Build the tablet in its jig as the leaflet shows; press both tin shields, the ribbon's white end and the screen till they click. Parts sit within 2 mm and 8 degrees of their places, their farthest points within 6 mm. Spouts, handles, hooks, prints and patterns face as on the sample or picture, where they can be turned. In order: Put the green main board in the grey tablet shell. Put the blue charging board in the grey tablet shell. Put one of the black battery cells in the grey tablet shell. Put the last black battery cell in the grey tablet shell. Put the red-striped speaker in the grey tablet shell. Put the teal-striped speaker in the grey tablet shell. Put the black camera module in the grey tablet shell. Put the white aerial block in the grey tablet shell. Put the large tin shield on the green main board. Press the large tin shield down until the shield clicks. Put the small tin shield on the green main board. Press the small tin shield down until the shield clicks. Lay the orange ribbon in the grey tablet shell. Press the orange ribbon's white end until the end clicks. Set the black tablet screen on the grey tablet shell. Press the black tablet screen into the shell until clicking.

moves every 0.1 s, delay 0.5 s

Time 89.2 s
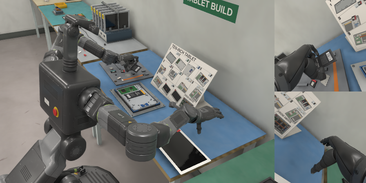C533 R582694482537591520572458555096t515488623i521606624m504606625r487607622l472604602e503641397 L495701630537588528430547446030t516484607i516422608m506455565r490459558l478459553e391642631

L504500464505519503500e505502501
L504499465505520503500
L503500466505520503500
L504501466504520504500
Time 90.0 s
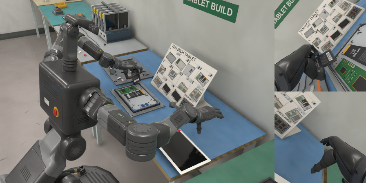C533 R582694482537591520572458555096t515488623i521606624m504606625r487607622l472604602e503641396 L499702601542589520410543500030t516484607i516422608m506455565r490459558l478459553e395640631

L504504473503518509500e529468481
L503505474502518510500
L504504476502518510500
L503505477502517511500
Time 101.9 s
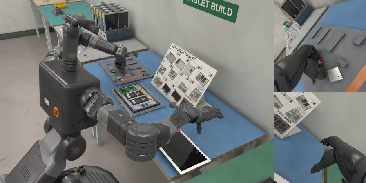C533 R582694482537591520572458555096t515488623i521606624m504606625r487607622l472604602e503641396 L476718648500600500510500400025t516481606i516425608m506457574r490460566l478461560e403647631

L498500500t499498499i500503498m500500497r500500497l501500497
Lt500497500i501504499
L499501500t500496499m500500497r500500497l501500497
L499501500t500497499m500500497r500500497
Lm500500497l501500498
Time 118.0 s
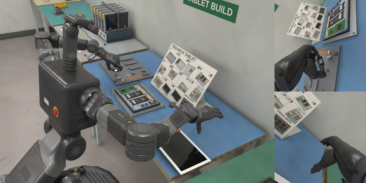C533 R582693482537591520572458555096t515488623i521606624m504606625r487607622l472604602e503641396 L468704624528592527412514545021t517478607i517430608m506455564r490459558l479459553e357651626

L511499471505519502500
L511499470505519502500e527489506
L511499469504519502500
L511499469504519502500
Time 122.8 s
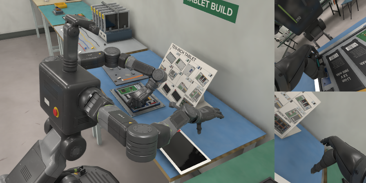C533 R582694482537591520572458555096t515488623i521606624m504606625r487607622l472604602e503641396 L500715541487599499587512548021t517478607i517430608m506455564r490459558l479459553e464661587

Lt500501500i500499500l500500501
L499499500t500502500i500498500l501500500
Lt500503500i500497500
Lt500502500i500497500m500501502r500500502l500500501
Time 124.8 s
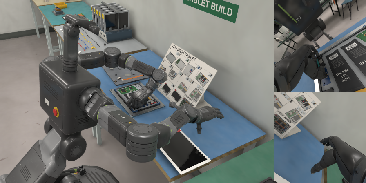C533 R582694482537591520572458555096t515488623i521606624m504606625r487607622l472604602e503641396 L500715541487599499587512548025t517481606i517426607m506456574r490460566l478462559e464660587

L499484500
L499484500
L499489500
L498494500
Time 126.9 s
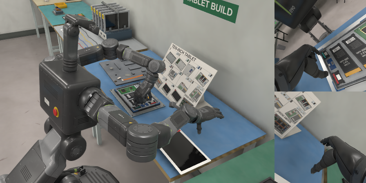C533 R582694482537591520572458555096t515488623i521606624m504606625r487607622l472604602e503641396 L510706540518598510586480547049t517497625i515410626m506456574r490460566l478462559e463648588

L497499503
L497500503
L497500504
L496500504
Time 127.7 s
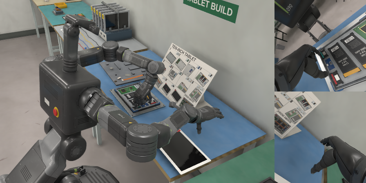C533 R582694482537591520572458555096t515488623i521606624m504606625r487607622l472604602e503641396 L509708541518598510586480546049t515497625i515410626m506456574r490460566l478462559e462652589

L499486498
L499484499
L499488500
hold
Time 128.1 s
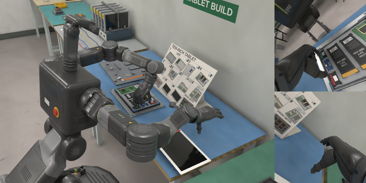C533 R582694482537591520572458555096t515488623i521606624m504606625r487607622l472604602e503641396 L509708542518598510586480546049t515497625i515410626m506456574r490460566l478462559e462652590

hold
hold
L497498502499498498500t500497497i500503495
L495497505498496496500t501492490i500509486
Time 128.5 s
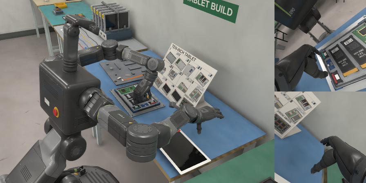C533 R582694482537591520572458555096t515488623i521606624m504606625r487607622l472604602e503641396 L509703542518598510586480546049t515497625i515410626m506456574r490460566l478462559e462650590

L492495511495491493500t501489483i501510483
L490494515493488490500t500491485i501509487e475498535
L487493519492486489500t500490491i501510494
L485493521492485489500t501490497i501510499
L483495523492484489500t501490499i501511500
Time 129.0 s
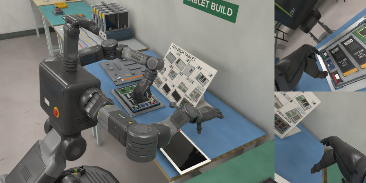C533 R582694482537591520572458555096t515488623i521606624m504606625r487607622l472604602e503641396 L508703542520598509584478549042t515492622i515416621m506456574r490460566l478462559e460650592

L483496525493484490500t501491500i500505500
L481497528494484491500t501494500i501505500e456504533
L480498531494483492500t500499500i500501499e453503531
L478500534495482494500t500502498i502508497m500500499r500500499l501499499
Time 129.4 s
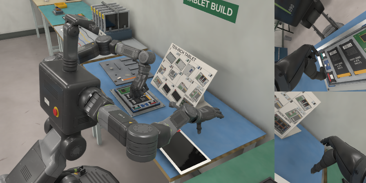C533 R582694482537591520572458555096t515488623i521606624m504606625r487607622l472604602e503641396 L504700549532595504570473566022t516479607i517429608m506456574r490460566l478462559e449650608

L477502536495481496500t500503500i500501500m500500501r501500500l501499500
L476503538496480497500t500499499i500501500r501500500
L476504538496480498500t501490497i501506497m500500499r500500499l500500499e450505515
L476504539496480499500t500498500i499499500m500500499r499500500l500500501e451503511
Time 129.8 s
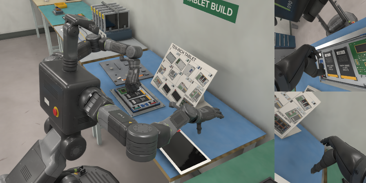C533 R582694482537591520572458555096t515488623i521606624m504606625r487607622l472604602e503641396 L498699560544590505549472582010t517471607i518435608m506456574r490460566l478462559e431652622

L476504539496480499500t500498500i500501500e451503508
L476505539497481500500t500503502i499495502m500500501
L477505538496481500500
L479505536495481502500
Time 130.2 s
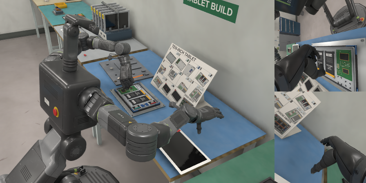C533 R582694482537591520572458555096t515488623i521606624m504606625r487607622l472604602e503641396 L489701575546588512524475594008t517470605i518439607m506457574r491460566l479461559e410655630

L480506535494481504500
L483506531493482506500
L485507528492484508500
L487508525491484509500e488499498
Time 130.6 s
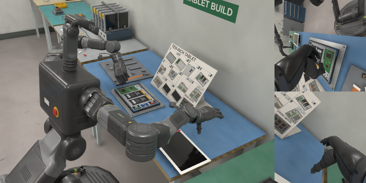C533 R582694482537591520572458555096t515488623i521606624m504606625r487607622l472604602e503641396 L480703591542589519497480598008t518469606i518437607m506457574r490460566l479461560e391657633

L489508523491485510500
L490507521490486510500
L491508519490486511500
L493507516490487511500
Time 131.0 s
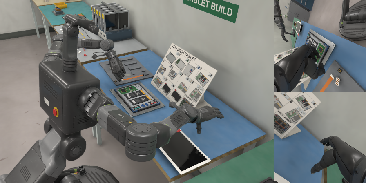C533 R582694482537591520572458555096t515488623i521606624m504606625r487607622l472604602e503641396 L473706604530593519474489596009t518470606i518436607m506457574r490460566l479461560e380659632

L494507514490488510500
L495506510492491508500
L497503506496494505500
L498501503498497503500
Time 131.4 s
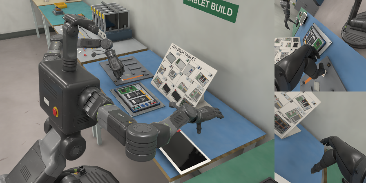C533 R582694482537591520572458555096t515488623i521606624m504606625r487607622l472604602e503641396 L468709612513599510456496590009t518470606i518436607m506457574r490460566l479461560e377659632

hold
L499499500
hold
hold
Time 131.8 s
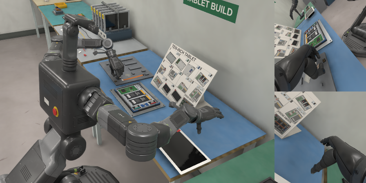C533 R582694482537591520572458555096t515488623i521606624m504606625r487607622l472604602e503641396 L466712616501600500444500583009t518470606i518436607m506457574r490460566l479461560e378660632

hold
L500502497
L500504495
L500508493500499500500
L500509494
L499510496
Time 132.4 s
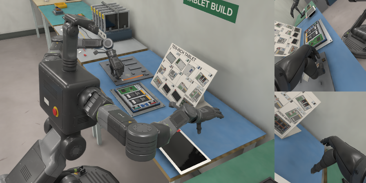C533 R582694482537591520572458555096t515488623i521606624m504606625r487607622l472604602e503641396 L466712617500600500444500583009t518470606i518436607m506457574r490460566l479461560e379660632

L499508498
L499506500
L499504500
hold
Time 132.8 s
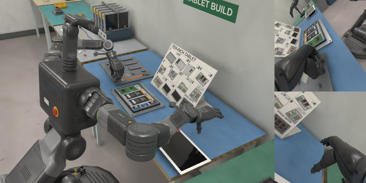C533 R582694482537591520572458555096t515488623i521606624m504606625r487607622l472604602e503641396 L466715614500600500443500582009t518470606i518436607m506457574r490460566l479461560e379661632

hold
hold
Lt500497500i500502500
Lt500495500i500504501
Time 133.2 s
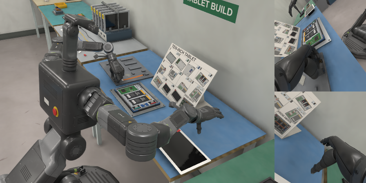C533 R582694482537591520572458555096t515488623i521606624m504606625r487607622l472604602e503641396 L466718614500600500443500582009t518470606i518436607m506457574r490460566l479461560e379662632

hold
Li501505500
Li501506500
Lt500502500i500501499
Lt500500498i500502498m500500499r500500499l500500499
L499501500t500497497i500502497m500500497r500500497l500500497
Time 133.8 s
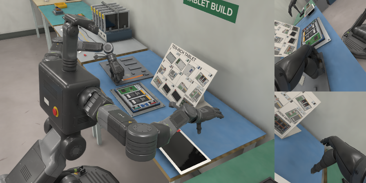C533 R582694482537591520572458555096t515488623i521606624m504606625r487607622l472604602e503641396 L466718614500600500443500582004t518467606i518439608m506457574r490460566l479461560e379662632

Lt500496498i501505498
L500501500m500500497r500500497
Lm500500497r500500497l501499498
L499501500m500500497l501499498
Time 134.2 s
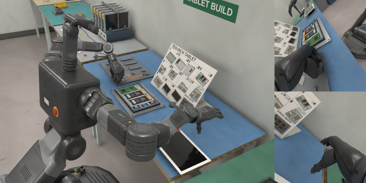C533 R582694482537591520572458555096t515488623i521606624m504606625r487607622l472604602e503641396 L466718614500600500443500582003t518467607i518442608m506457574r490460566l479461560e379662632

Lm500500497r500500497l501499498
Lm500500497r500499497l500500498
hold
Lm500499497r500499498l500500498
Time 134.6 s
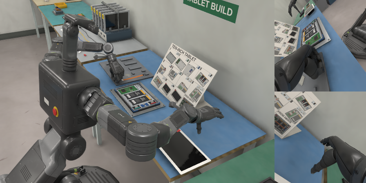C533 R582694482537591520572458555096t515488623i521606624m504606625r487607622l472604602e503641396 L466718614500600500443500582003t518466606i518442608m506456571r490460563l479461557e379663632

hold
hold
L499498500r500499499l500499499
L499497500
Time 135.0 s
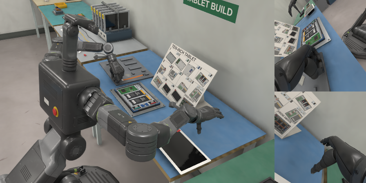C533 R582694482537591520572458555096t515488623i521606624m504606625r487607622l472604602e503641396 L466718614500600500443500582003t517467606i519442608m506456567r490459559l479460554e379663632

L499493500
L500490500501500499500
L502484499502500498500
L506481496503501496500
L519480490505502493500
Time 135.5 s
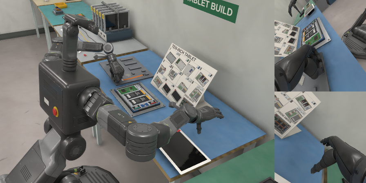C533 R582694482537591520572458555096t515488623i521606624m504606625r487607622l472604602e503641396 L466718614500600500443500582003t517467606i519442608m506455564r490458557l478459552e379663632

L532484485506504491500
L541490481504504493500e535496503
L545496480502504496500
L547501480500504500500
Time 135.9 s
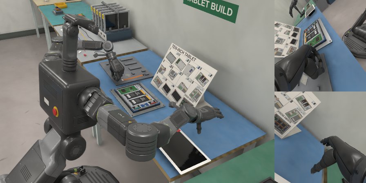C533 R582694482537591520572458555096t515488623i521606624m504606625r487607622l472604602e503641396 L467713613502600502443500582003t517467606i519442608m506455564r490458557l478459552e378661632

L546505480501503503500
L540509482504503508500
L531512485507502512500e555492487
L520510491507501510500e541491488
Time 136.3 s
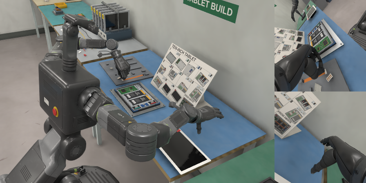C533 R582694482537591520572458555096t515488623i521606624m504606625r487607622l472604602e503641396 L483708607511599508448500585003t517467606i519442608m506455564r490458557l478459552e391660633

L509505496505501506500
L502502499
L499500500501500501500
hold
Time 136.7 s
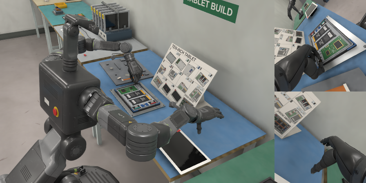C533 R582694482537591520572458555096t515488623i521606624m504606625r487607622l472604602e503641396 L499712600501599511452490587003t517467606i519442608m506455564r490458557l478459552e414659629

hold
hold
hold
L499500501
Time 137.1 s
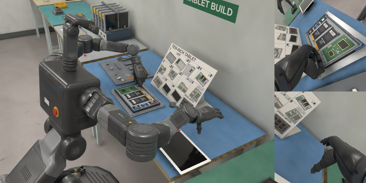C533 R582694482537591520572458555096t515488623i521606624m504606625r487607622l472604602e503640396 L502714599495599516453484587003t517467606i519442608m506455564r490458557l478459552e420658627

L499502501
L499504501
L499504500
L498503500
L498502500
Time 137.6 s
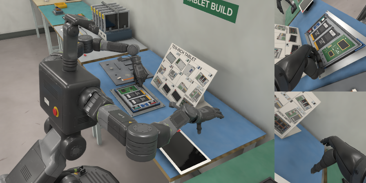C533 R582694482537591520572458555096t515488623i521606624m504606625r487607622l472604602e503640396 L502714599495599516453483587003t517467606i519442608m506455564r490458557l478459552e420658627

L497501500
L497500499499500501500
L498500499497499504500
L500500498496499507500
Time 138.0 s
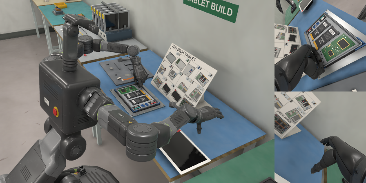C533 R582694482537591520572458555096t515488623i521606624m504606625r487607622l472604602e503640396 L502716599495599516453483587003t517467606i519442608m506455564r490458557l478459552e420659627

L500500498497500506500
hold
hold
Lt501497499i500503499
